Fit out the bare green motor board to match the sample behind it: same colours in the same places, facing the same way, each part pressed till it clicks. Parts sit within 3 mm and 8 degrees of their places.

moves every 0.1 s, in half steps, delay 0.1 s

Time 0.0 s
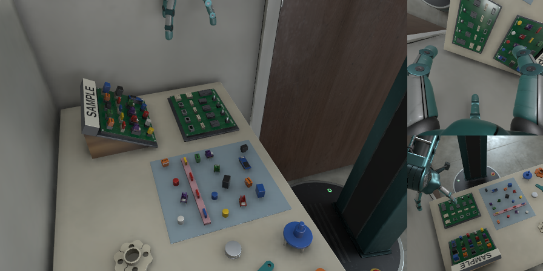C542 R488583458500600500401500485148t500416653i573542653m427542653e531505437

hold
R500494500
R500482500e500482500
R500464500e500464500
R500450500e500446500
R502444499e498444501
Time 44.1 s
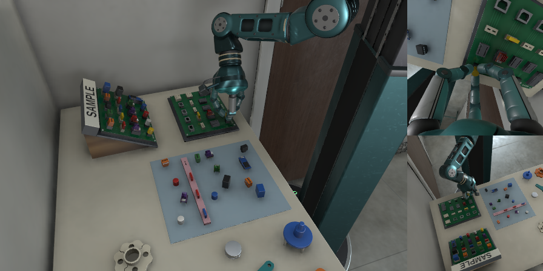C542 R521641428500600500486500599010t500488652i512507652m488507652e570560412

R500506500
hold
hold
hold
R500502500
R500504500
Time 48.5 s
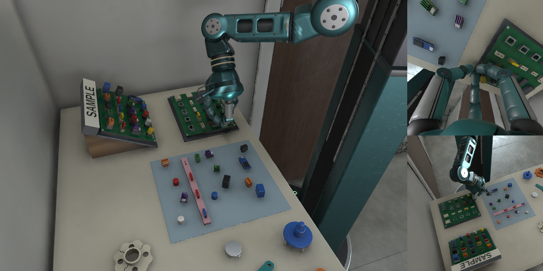C542 R514636411500600501470499595015t500483652i514508652m487508652e571560416

R462498393497488502500
R460500394497494502500
R459500392
R461500391497502499500
R461498391497508499500
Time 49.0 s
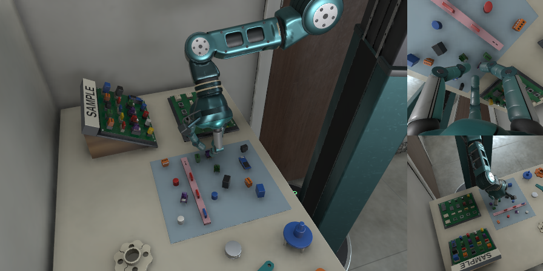C542 R505636383500600501465499594021t500481652i517510652m484509652e560560417

R462498393498512501500
R462498393498516501500
R462500393498518501500
R462500397496520500500
R464502405497520502500
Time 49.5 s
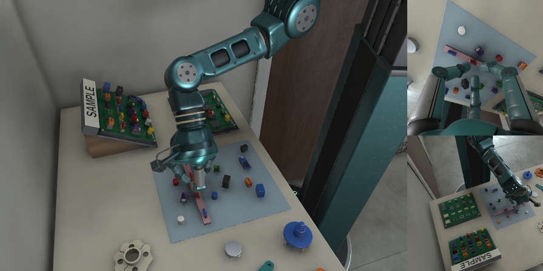C542 R496636356500600501477499597021t500481652i517510652m484509652e545558406

R472510426498516501500
R481516451498512501500
R491516475
R496510493
hold
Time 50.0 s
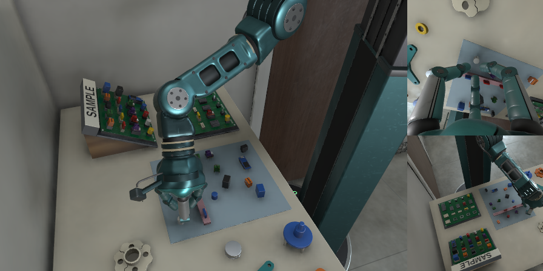C542 R492639345500600500486500599021t500481652i517510652m484509652e537554399

hold
R500500500
hold
hold
R493516499
R487530498
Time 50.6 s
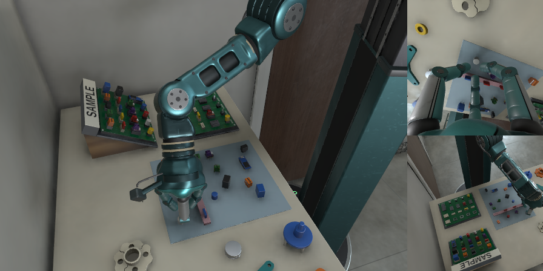C542 R491640345500600500486500599021t500481652i517510652m484509652e537554398

R489534497
R495530499
R500526500
R500520500
R500510500
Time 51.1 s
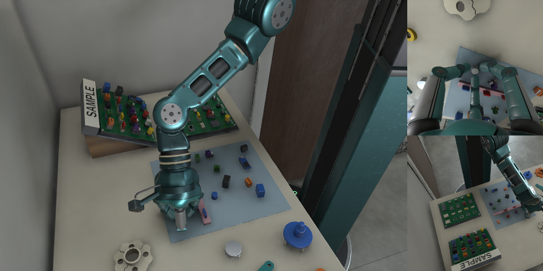C542 R490648345500600500486500599021t500481652i517510652m484509652e530550393

R500504500
hold
R500500500t500503500i498499500m502499500
Rt500505500i496498500m504498500
Rt500505500
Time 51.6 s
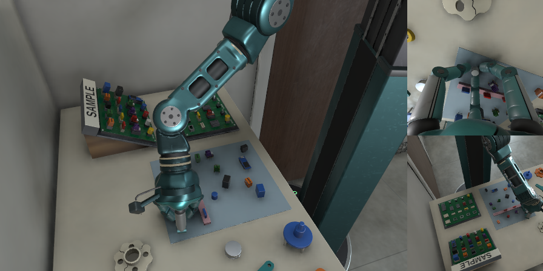C542 R490648345500600500486500599017t500484652i515509652m485509652e530550393

Rt500505500i496498500m504498500
Rt500505500i496498500m504498500
Rt500501499i499499499m502499499
Rt500504498i495497497m506497497
Rt500507496i490495494m510494494
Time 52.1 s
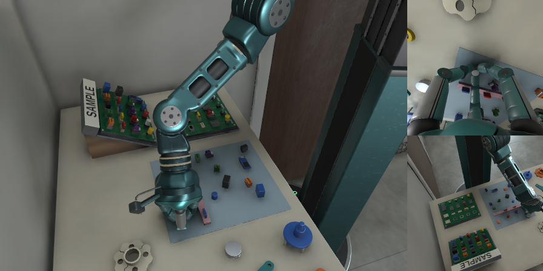C542 R490648345500600500486500599012t500487653i513507652m488507653e530550393

Rt500509496i489494494m511494494
Rt500508496
hold
hold
R500472504500498500500
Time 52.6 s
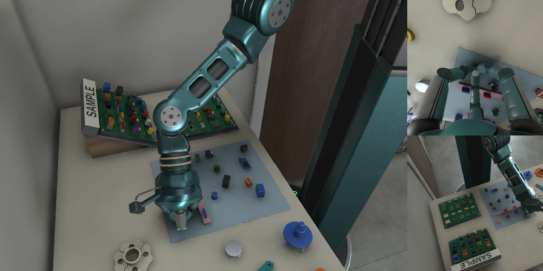C542 R490648345500600500486500599010t500488652i512507652m488507652e530550393

R501444511
R509434536500492500500
R520442567502484499500
R527462595502480499500
R527482609502480499500
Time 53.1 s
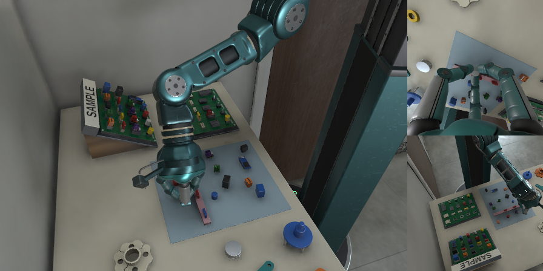C542 R493635356499600500477500597010t500488652i512507652m488507652e543557406

R528498613502480499500
R528502613502482499500
R529502612502486499500
R531500611502490499500
R532502613
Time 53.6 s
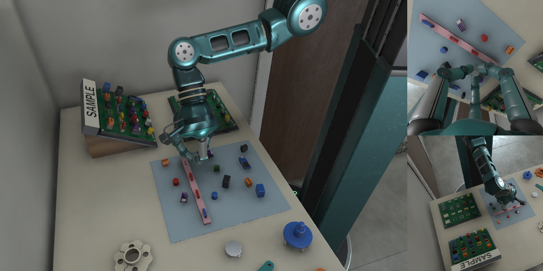C542 R500634385500600500464500593010t500488652i512507652m488507652e556560416

R532502613
R534502612502504499500
R536500611502508499500
R538500612502514499500
R537502610503518501500
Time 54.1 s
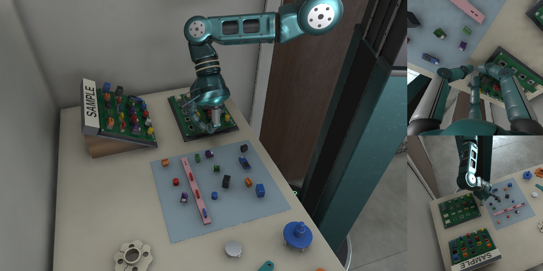C542 R508634413500600499468501595010t500488652i512507652m488507652e565560417

R538502607503520501500
R538502603502522499500
R534508584502518499500
R524516562502514499500
R514518536502508499500
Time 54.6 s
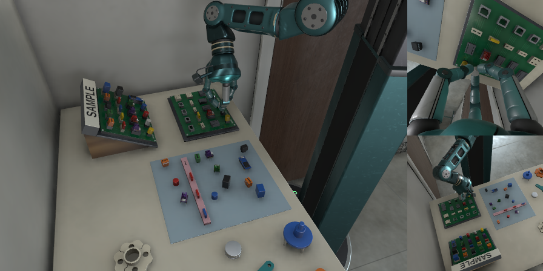C542 R517636436499600499484501599010t500488652i512507652m488507652e565560415

R504512516
hold
R500502500502500499500
hold
hold
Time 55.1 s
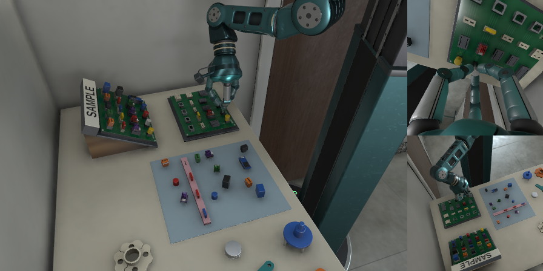C542 R517637438500600500486500599010t500488652i512507652m488507652e564560416

hold
R502506499499500498500
R503514501498500497500
R501514502
R500512500
R500510500
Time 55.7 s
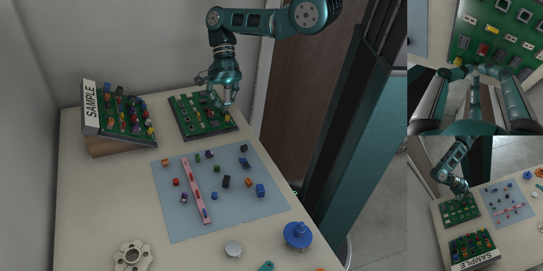C542 R518640438501600499486501599010t500488652i512507652m488507652e563560417

R500508500
R500504500
hold
hold
hold
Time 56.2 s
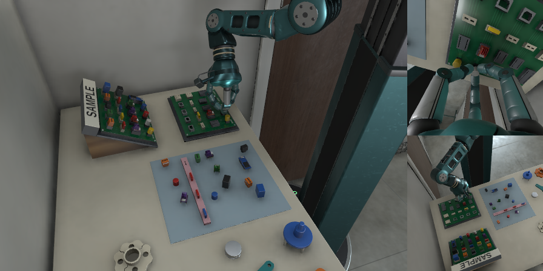C542 R518641438501600499486501599010t500488652i512507652m488507652e562560417

R500504500
R500506500
R500506500
R500504500
hold
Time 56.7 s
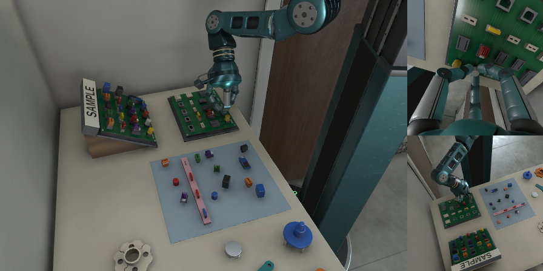C542 R518642438501600499486501599010t500488652i512507652m488507652e562560417

hold
hold
Rt500504498i495497498m505497497
Rt500501500i499500500m501500500
Rt500499500i501500500m499500500
Rt500498500i501501500m499501500
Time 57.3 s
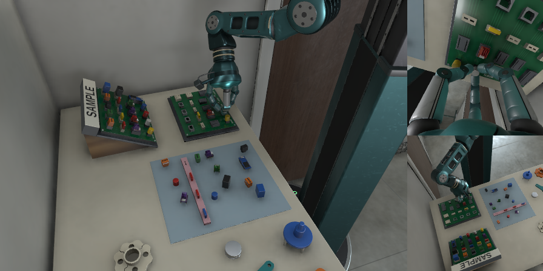C542 R518642438501600499486501599012t500487653i513507652m487507653e562560417

Rt500498499i502501499m498501499
Rt500498500m498501500
Rt500498500i502501500m498501500
Rt500498500
R500496500t500498500
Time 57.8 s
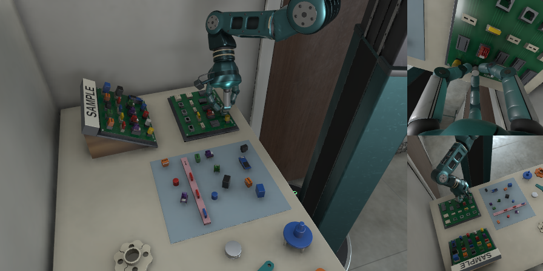C542 R518642438501600499486501599018t500483652i515509652m485509652e562560417

R500486500
R500478500t500504500i497498500m504498500
R500476500
R500482500t500505500i496498500m504498500
Rt500504500i496498500m504497500
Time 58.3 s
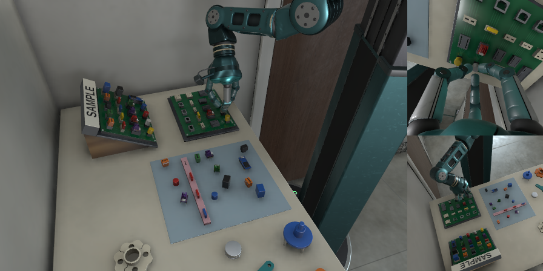C542 R518638438501600499486501599011t500487652i513507652m488507652e563560416

Rt500504500i496498500m504498500
R498500501501500502500t500504500i496498500m504497500
Rt500504500i496498500m505497500
R500500500t500504500i496498500m505497500
R502504499t500504500i496498500
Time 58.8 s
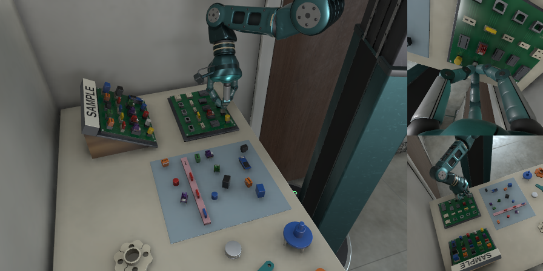C542 R517637438500600500486501599001t500492653i508505653m493504654e564560416

R502508499t500503499i497498499m504498498
R500512500t500505498i494497497m507496496
R500514500t500506498m508496496
R502516499t500505497i494497497
R502518499t500515492i482490489m520489487
